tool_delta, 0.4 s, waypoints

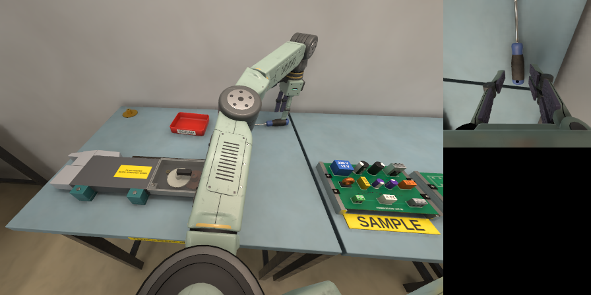R 261 384 603, 0 100 0, -6 0 100, 47. Base. Head -17 45. Camera 458, 0 71 71, 100 0 0

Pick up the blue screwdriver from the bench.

R500502512500500498500 B500500500
